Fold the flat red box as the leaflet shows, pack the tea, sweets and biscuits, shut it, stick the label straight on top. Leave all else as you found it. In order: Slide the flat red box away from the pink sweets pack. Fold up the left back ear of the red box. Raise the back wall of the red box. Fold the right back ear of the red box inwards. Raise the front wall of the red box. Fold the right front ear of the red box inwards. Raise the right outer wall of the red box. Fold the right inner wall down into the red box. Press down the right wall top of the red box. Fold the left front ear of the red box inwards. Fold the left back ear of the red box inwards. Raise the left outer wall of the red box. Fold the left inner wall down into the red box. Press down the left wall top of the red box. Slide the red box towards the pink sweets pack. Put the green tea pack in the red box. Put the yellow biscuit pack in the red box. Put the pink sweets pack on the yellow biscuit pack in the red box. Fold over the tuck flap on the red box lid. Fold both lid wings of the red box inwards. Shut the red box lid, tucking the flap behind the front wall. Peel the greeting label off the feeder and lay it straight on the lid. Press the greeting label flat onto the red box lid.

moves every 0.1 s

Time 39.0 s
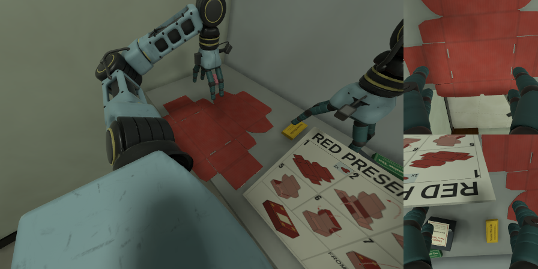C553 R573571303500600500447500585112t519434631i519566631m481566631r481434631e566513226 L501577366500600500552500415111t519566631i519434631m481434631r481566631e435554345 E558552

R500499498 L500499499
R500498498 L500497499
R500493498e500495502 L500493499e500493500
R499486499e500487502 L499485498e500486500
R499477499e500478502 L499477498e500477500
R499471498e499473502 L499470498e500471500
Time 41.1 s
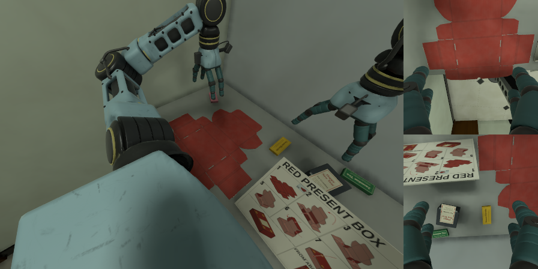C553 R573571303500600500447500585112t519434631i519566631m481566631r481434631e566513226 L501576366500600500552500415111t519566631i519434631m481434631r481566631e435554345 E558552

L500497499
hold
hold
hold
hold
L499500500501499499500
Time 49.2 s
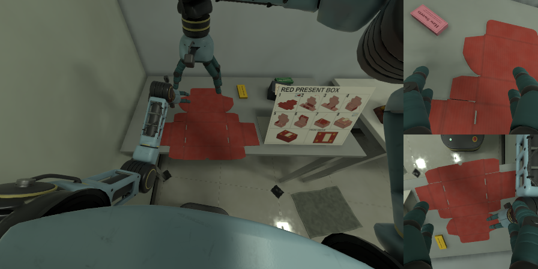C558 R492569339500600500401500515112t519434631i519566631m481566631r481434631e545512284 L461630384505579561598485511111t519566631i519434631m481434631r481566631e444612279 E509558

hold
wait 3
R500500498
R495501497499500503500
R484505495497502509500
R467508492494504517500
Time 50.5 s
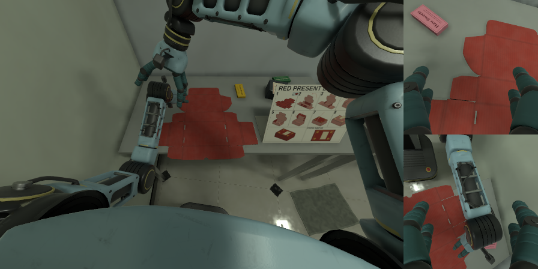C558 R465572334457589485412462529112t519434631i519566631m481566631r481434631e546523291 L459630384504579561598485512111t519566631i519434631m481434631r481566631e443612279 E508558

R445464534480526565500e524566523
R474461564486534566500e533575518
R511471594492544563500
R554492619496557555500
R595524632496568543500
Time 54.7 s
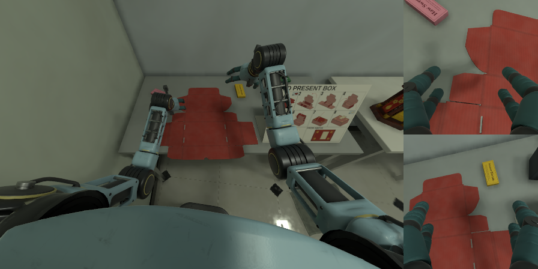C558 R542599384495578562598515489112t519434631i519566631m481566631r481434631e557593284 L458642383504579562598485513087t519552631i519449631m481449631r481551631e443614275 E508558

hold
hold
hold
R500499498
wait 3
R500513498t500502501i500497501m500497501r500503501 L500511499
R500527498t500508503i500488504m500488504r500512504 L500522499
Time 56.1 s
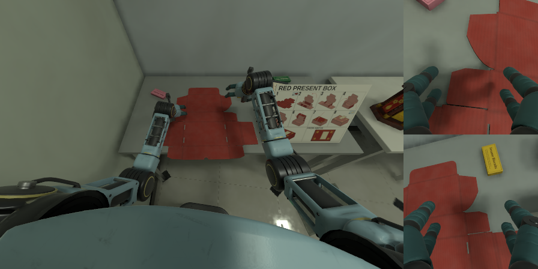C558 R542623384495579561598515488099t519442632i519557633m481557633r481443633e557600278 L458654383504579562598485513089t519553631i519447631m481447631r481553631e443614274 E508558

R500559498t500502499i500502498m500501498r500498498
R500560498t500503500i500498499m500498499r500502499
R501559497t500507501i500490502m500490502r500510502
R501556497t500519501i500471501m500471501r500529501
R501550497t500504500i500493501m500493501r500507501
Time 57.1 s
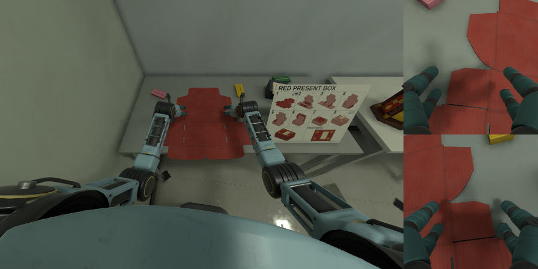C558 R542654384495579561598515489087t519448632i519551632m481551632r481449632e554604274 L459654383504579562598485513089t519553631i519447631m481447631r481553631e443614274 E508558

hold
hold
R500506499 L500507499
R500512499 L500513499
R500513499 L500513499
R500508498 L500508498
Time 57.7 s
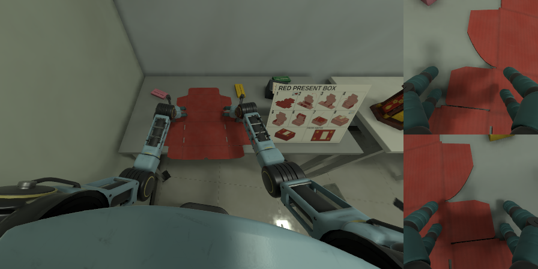C558 R542657384495579561598515488089t519447631i519553631m481552631r481447631e554603274 L458657383504579562598485513089t519553631i519447631m481447631r481553631e443614274 E508558

R497502494e503501498 L500502494
R494501489m500501500 L501502489
R493501486499500500500 L501502487499500500500e497504492
R495502485497500500500 L501502486497500499500e497503493
R496502483495500500500 L500502485495500499500e496503495
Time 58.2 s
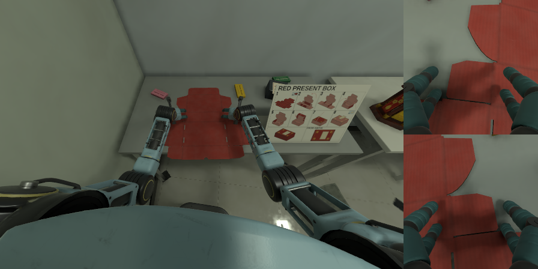C558 R540657381496579561598514489089t519447631i519553631m481553631r481447631e555605272 L459657380503579561598486513089t519553631i519447631m481447631r481553631e442615271 E508558

R497502481494501500500 L499502483494500499500m500499500
R497502475492501500500 L497503478492500500500
R496502470490502500500 L496503473490501500500
R496503466489502500500 L496503470489501500500m500499501
R495503466490502500500 L496503470490501500500
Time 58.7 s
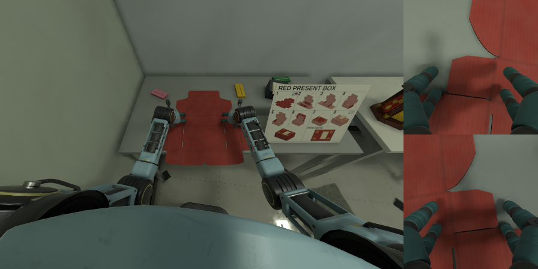C558 R539658371497585552598512486089t519447631i519553631m481553631r481447631e555609267 L458658372503585552598488513089t519553631i519447631m481447631r481553631e441617268 E508558

R496502468 L496503472
R497502472496501501500 L496502475m500499500
R498501478 L497502480498500499500
R498501484 L498502485
Rm500499500 L499502491
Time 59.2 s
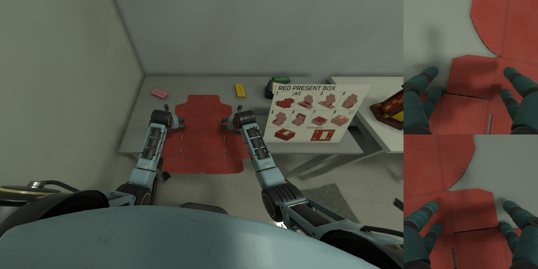C558 R537658361498588547598511484089t519447631i519553631m481553631r481447631e555613260 L457658363503588547599489513089t519553631i519447631m481447631r481553631e441619262 E508558

R499501495 L499502495
hold
R500501498 L499502498500500499500
Rm500499500
hold
R501498500 L499499500
R503492503 L497493503
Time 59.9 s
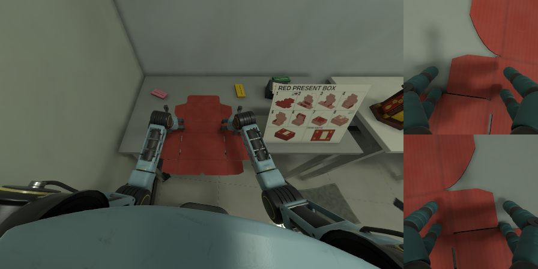C558 R537658360498588547598511484089t519447631i519553631m481553631r481447631e555613260 L456658362503588547599490513089t519553631i519447631m481447631r481553631e440619261 E508558

R501489502499497499500 L494488505500502495500
R496488498499491497500 L491483504501507489500
R490490493498485496500t500499500i500501500m500501500r500499500 L490485500502511484500
R485493489497480495500 L490489498502514481500m500501500
R481495487496478494500t500499500i500502500r500498500 L491493497503515480500
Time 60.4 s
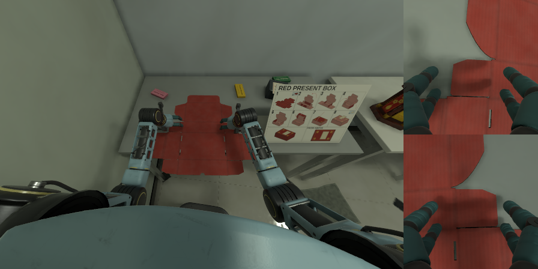C558 R535654359495589544600507497090t519447631i519553631m481553631r481447631e556613260 L454653363520586546597475503089t519553631i519447631m481446631r481553631e437619262 E508558

R479498486495476494500m500501500e506497505 L493496498504515479500
R478500485494476494500t500499500m500502500e505496506 L494497498505515479500
R477502485494476495500 L494496499505515479500
R476502484494476495500t500498500i500502500m500502500r500498500 L494496499505515479500
R474503483494476494500 L493495499505514479500
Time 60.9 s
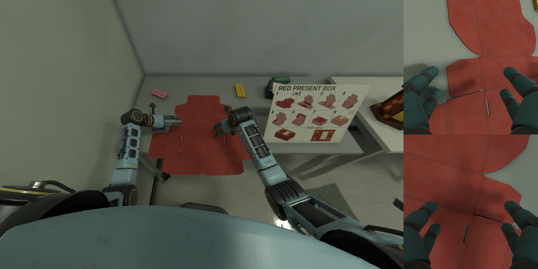C558 R526655353489593535595500530093t519445631i519555631m481555631r481445631e557612262 L452652362553573543584449482089t519553631i519447631m481447631r481553631e430618262 E508558

R473502481495476494500t500498500 L493496499504514479500
R473501481495476494500m500501500 L493497498504514479500
R474500480495476494500t500498500i500502500m500502500r500498500 L495497498503512482500
R475500480496476494500 L497497498502508488500
R475499480496476494500m500502500
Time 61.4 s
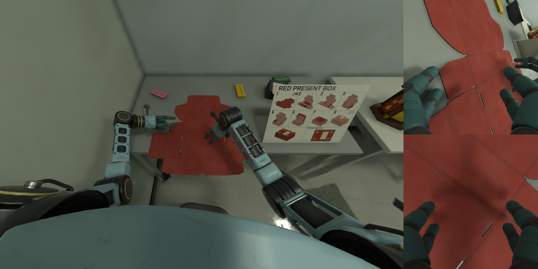C558 R515655346488596524580495560099t519442631i519557631m481557631r481443631e556611264 L450651362577553534563430465089t519553631i519447631m481447631r481553631e426616269 E508558

R476499481496476494500
R478499483495476494500t500499500i500501500m500501500r500499500 L501499499
R479501485495476494500m500501500
R480502486495476494500t500499500i500501500m500501500r500498500
R481503487495476494500i500501500r500499500
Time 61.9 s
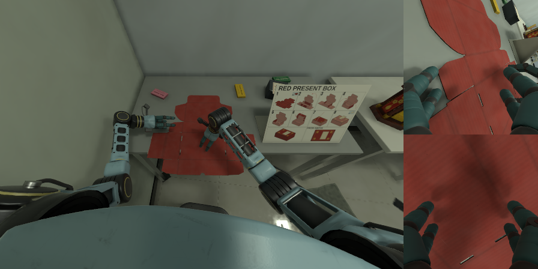C558 R507656339490598515557493582101t519441631i519559631m481559631r481441631e553609267 L450650362579552533562430465089t519553631i519447631m481447631r481553631e426615269 E508558

R481502488495476494500t500499500i500501500m500501500r500499500
R482502488494476494500
R482502488494476494500t500499500i500501500m500501500r500499500
R482503488494476494500
R483503488495478494500t500499500i500501500m500501500r500499500
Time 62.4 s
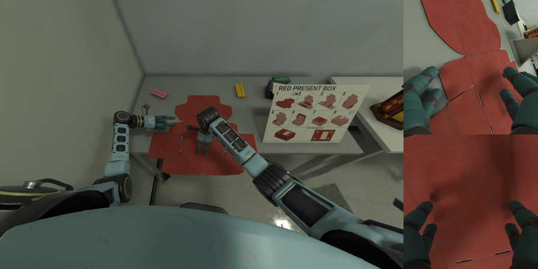C558 R498657334496600504523497597105t519440631i519560631m481560631r481439631e548605272 L450650362579552533562430465089t519553631i519447631m481447631r481553631e426615269 E508558

R484503490496480495500
R488505492497484497500
R493509495499490498500
R497512497
R500514498
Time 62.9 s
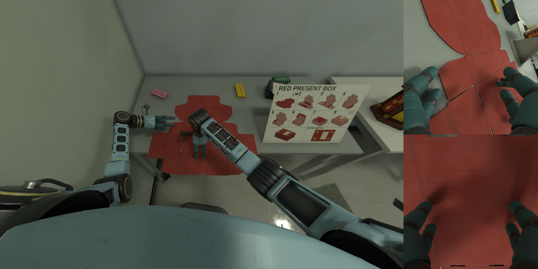C558 R493660331501600500502500600106t519439631i519561631m481561631r481439631e544603274 L450650362579552533562430465089t519553631i519447631m481447631r481553631e426615269 E508558

R501512499
hold
hold
Rt500501500
hold
Rm500499501r500501500
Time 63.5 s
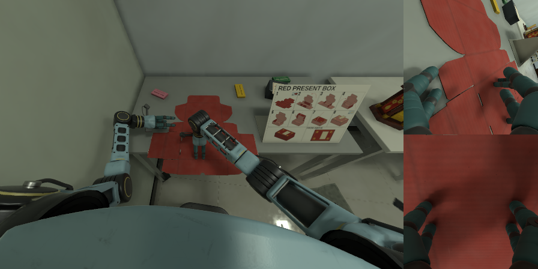C558 R493662332500600500502500600107t519438631i519561631m481561631r481438631e543603274 L450650362579552533562430465089t519553631i519447631m481447631r481553631e426615270 E508558

hold
hold
Ri500499500
L501500500
Rt500502501
hold
Ri500499501r500502501
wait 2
R501505498504500500500
R501504497508500500500
R501503496512501500500m500498500e515512489
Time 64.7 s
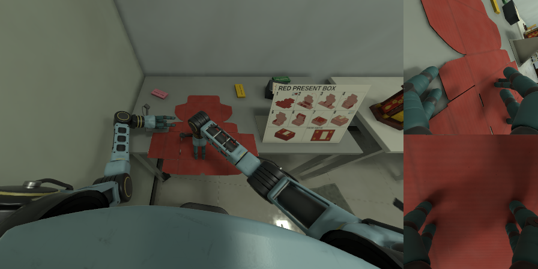C558 R493661332500600504502496600107t518438631i519561631m481561631r481438631e544604273 L450651362579552533562430465089t519553631i519447631m481447631r481553631e426615270 E508558

R501502496514501500500t500503501
R501502496515500500500
R501503496514500500500r500503501 L502500500
R501503497511500500500 L509501500
L518502500
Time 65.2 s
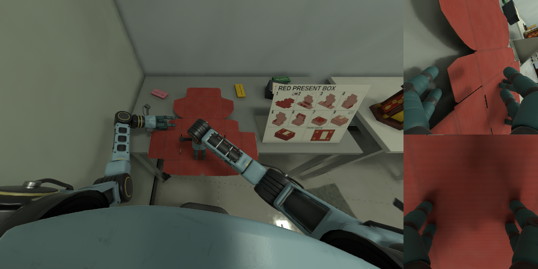C558 R493660331500598521502479598107t518439631i519562631m481561631r481439631e550608269 L451651362579552533562430465089t519553631i519447631m481447631r481553631e426615270 E508558

Ri500498500m500499501 L520501500
R501505500 L517499499m500499500
Rt501503501 L511490497501502498500
L508479494501503496500
L509470492502505493500
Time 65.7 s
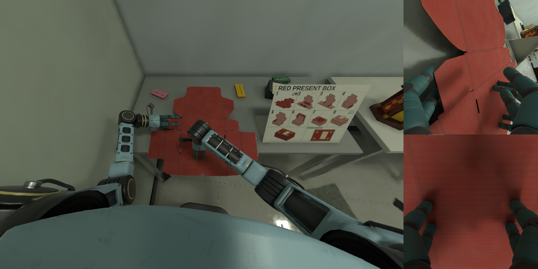C558 R493660331500598521502479598106t519439631i519562631m481561631r481439631e550608269 L457647361580550532559429463090t519553631i519446631m481447631r481553631e429616269 E508558

L514465490502506491500
L521465490503507491500
L528468490502507493500i500502501
L535474492502507495500
Ri500497501 L539482494501507497500i500503501
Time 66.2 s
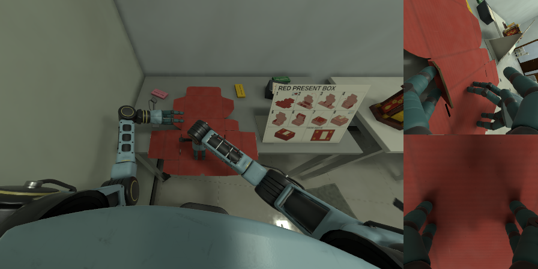C558 R493660331500598522502478598106t519439631i519561631m481561631r481439631e550608269 L465635358587542527550425457092t519553631i519445631m481447631r481553631e431617268 E508558

L541492496500507498500i500504501
L539500498500506499500
L529504500500504499500i500501500m500502500
hold
Rt500503500i500498501m500498500 L496499500500499500500m500503500
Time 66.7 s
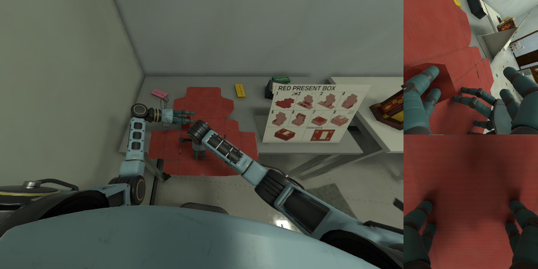C558 R493660331500598521502479598106t519439631i519561631m481561631r481439631e550608269 L479634357589540521545424453089t519553631i519448631m481446631r481553631e436617270 E508558

L480495499500498500500i500499500
Rr500502502 L468495499500496500500
L464499500500496500500
Rt500502501m500499500 L463507502500495501500
L464513505499495501500m500499500
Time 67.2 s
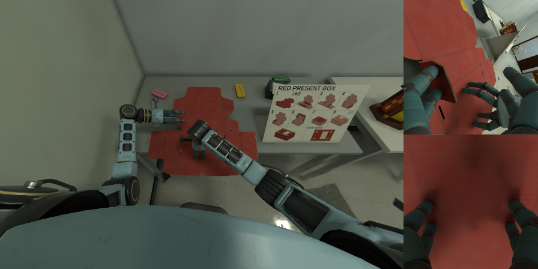C558 R493660331501598521502479598105t519439631i519561631m481561631r481439632e550608269 L466634357588541525548424456089t519553631i519447631m481448631r481553631e432617268 E508558

Rt500502502r500503501 L473515506498497499500
L485515507496500497500
Rr500503500 L496518510493504493500
Rm500499501 L502522513490506490500
L504527516487508487500
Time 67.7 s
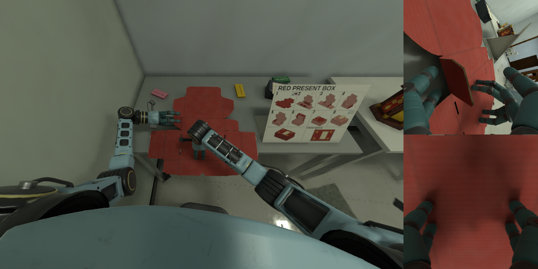C558 R493660331500598521502479598106t519439632i519561631m481561631r481439631e550608269 L461641361592535520540417461089t519553631i519447631m481447631r481553631e428614275 E508558

Rt500502500 L504527517487508486500
L503520512490506489500
L504511505
L513504500
L524501498
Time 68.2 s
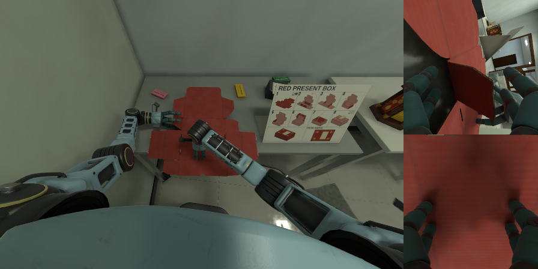C558 R493660331500598521502479598106t518439631i519561631m481561631r481439631e550608268 L463647364596525510527409468089t519553631i519447631m481447631r481553631e427603290 E508558

L535500499
L538499499500500501500
R501505500501501500500i500499500 L529497496505501501500
L516496493511502502500
R501506501500501500500m500499500 L505495490516503503500
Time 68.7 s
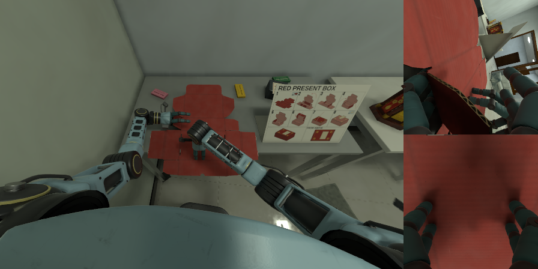C558 R493660331500598521502479598106t518439631i519561631m481561631r481439631e550608268 L475647363596527511529412462092t519553631i519444631m481447631r481553631e433608286 E508558

R501506501499500500500 L501496488519504503500i500503500
R501506501498500500500 L499498488519505503500
R501506501496500500500 L499500489519505503500i500506501
R501507502495501500500i500499501 L498503489519505504500i500508501
R502507502493501500500 L498505489520504504500i500509502
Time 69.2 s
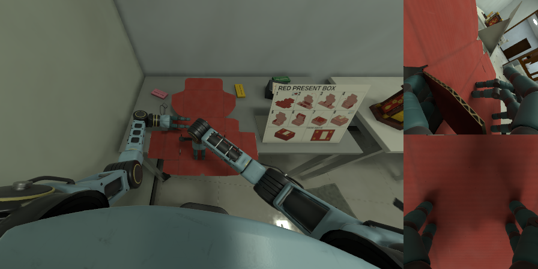C558 R493660331500598518502482598106t518439631i519561631m481561631r481439631e549608269 L474647359595528512529427439095t519553631i519442630m481447631r481553631e433612280 E508558

R502507502492501500500 L497506488520504504500i500510502
R502508502491500499500 L497507488520504504500i500511502
R502508502491500499500 L496509488520505505500i500512502
R502508502491501500500 L497510488521505505500i500513502
R502508501492501500500 L496511488522506505500i500514502
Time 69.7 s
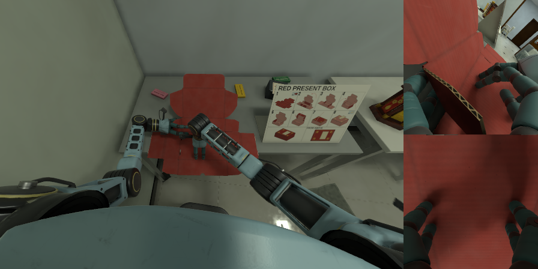C558 R493661332500600507502493600106t518439631i519561631m481561631r481439631e546605272 L473650355594530514528449419093t519553631i519443630m481447631r481553631e432614275 E508558

R501507501492501500500m500499501 L496511487524506505500i500514502
R501507500 L496511487524507505500i500514502
R502507500496501500500 L496510487525507506500
Rt501502501 L495509488523507505500i500513502
L495509489521506505500
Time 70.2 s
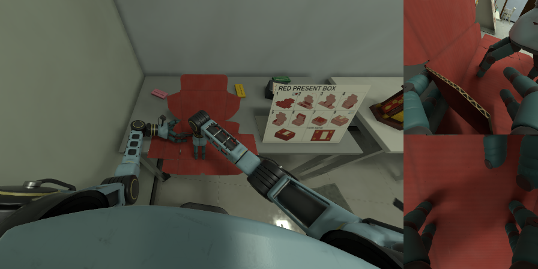C558 R493662332500600501502499600106t519439631i519561631m481561631r481438631e544603274 L471654350594531516522480405088t519553631i519448631m481447631r481553631e431616269 E508558

L495509490520506504500
L495509491518505504500i500510501
Rt500503501 L496507492514504503500i500509501
Rr500504502
L499505497i500508501
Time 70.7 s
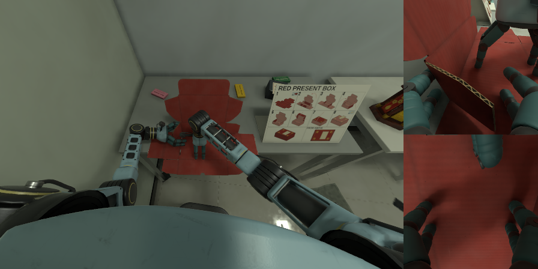C558 R493662332500600501502499600106t519439631i519561631m481561631r481439631e544603274 L469657348593532517517501402087t519553631i519449632m481447631r481553631e430617267 E508558

L500508498
L501511499i500507501
Rm500500499 L501512499
Rr500504501 L501511498i500506501
Ri500500499
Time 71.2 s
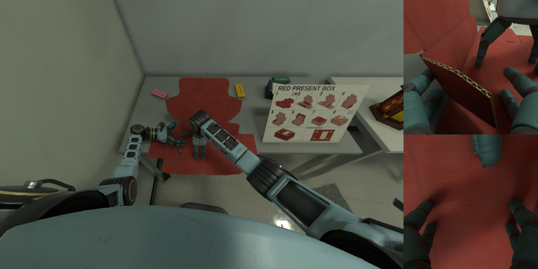C558 R493662332500600500502500600106t519440631i519562631m481562630r481439632e543603275 L469658349594531516517499402088t519553631i519448632m481447631r481554631e430617269 E508558

Ri500499500
R501506500500500499500i500499500m500499501 Li500506500
hold
hold
Rt500501501m500498501
R502501500i500498501 Li500506501
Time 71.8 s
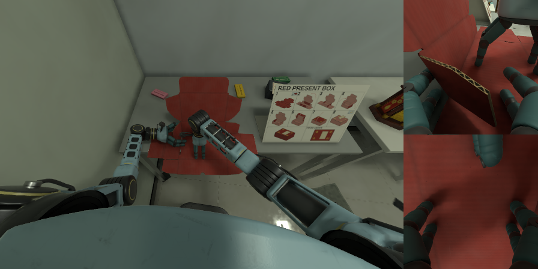C558 R493662332500600500502500600106t519440632i519562631m481562631r481440631e543602275 L469659349594531516517498402089t519553631i519447631m481447631r481553631e430616270 E508558

R502492500r500502500 Lr500499501
R505484501501502501500t500502500i500494502m500495502r500504501
R510480502500504502500t500506501i500487503m500488503r500511502
R519481505499508504500t500516502i500473503m500473503r500525503
R530484509497512507500t500500499i500501499m500501499r500498499
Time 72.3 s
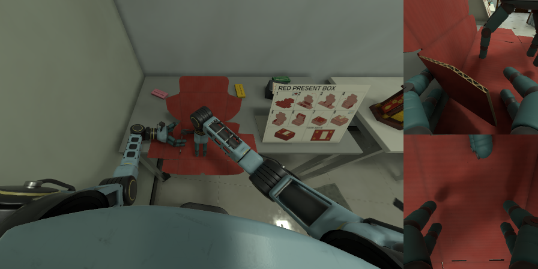C558 R496656332498600500505500600086t519447633i519549634m481550634r481451634e546603275 L469658349594531516517498402089t519553631i519447631m481447631r481554631e430616269 E508558

R539487513496516511500t500497498i500507498m500506498r500493498
R544487514496518514500t500502499i500498499m500498499r500503499 Lr500498501
R547487515496519516500t500500499i500503498m500503498r500497498
R550485514497519517500t500501499i500501498m500500498r500500498
R552482512498520517500t500507500i500492500m500492500r500508500 Lm500499501
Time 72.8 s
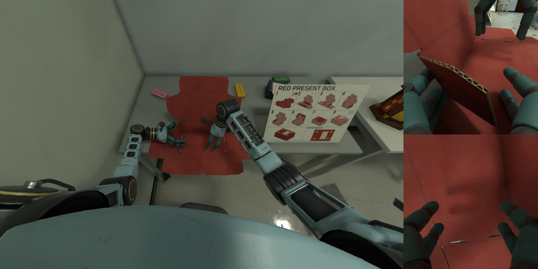C558 R512651338479598497528509596087t519447631i519551632m481551632r481449632e558606272 L469659349594531515517498401090t519553631i519447631m481447631r481554631e429616269 E508558

R552479510499520516500t500502499i500499499m500500499r500501499
R550477508500521515500t500504499i500497499m500497499r500503499 Lr500497501
R547478508501521514500t500508500i500489500m500489500r500511500e526504485 Lm500499500
R543481510501521513500t500504501i500498500m500498500r500502500e522503487
R538486513501521513500t500509500i500488500m500489500r500511500
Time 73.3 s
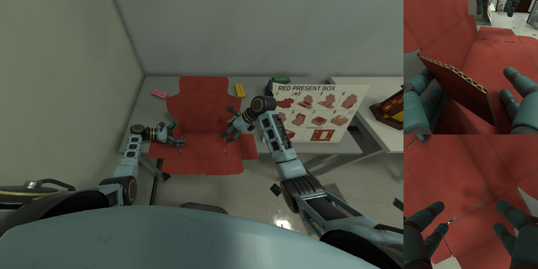C558 R530643341460592505550517585070t519456631i519543632m481543632r481457632e569609265 L469659349594531516517498402090t519553631i519447631m481447632r481554631e429616269 E508558

R534492516501521514500t500515498i500480497m500481497r500520497
R530499518500520516500t500502499i500496499m500497499r500504499 Lm500499499
R526507520499518518500t500497500i500505500m500504500r500495500
R522513520498516520500
R518519521498514521500t500499500i500504500m500503500r500496500 Lr500497501
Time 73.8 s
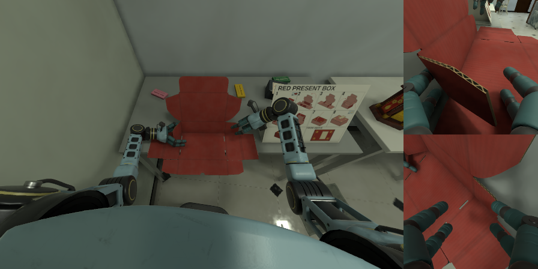C558 R543641349442579519566532567060t519461631i519537631m481538631r481462631e572609264 L469659349594531515517498401090t519553631i519447631m481447631r481553631e429616269 E508558

R514522522497512521500t500501500i500501500r500499500 Li500507501
R509522521498510520500
R504518518498507515500
R497513512499505510500
R487508506
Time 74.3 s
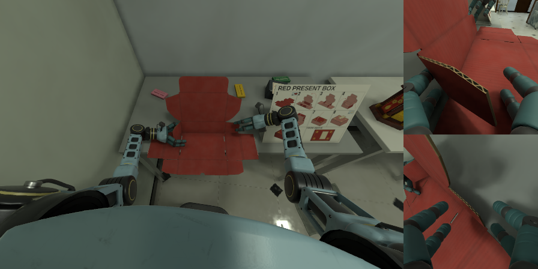C558 R547648357427564525564551558060t519462631i519538631m481538631r481462631e570605269 L469659349594531515517498401090t519553631i519447631m481447631r481553631e429616269 E508558

R480505501
R479504498
R483501493 Lr500496501
R491499482500500499500
R497495472501501498500 Li500508501
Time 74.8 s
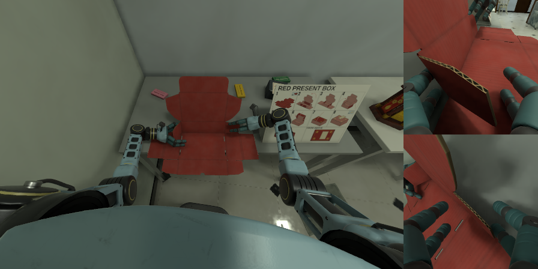C558 R540650356426562526564552556060t519462631i519538631m481538631r481462631e567608267 L469659348594531515517498401090t519553631i519447631m481447631r481553631e429616269 E508558

R497492463502501497500
R492490459502502497500
R484490459502501497500
R475491462502501496500 Lm500500501
R467493468502501496500m500498500
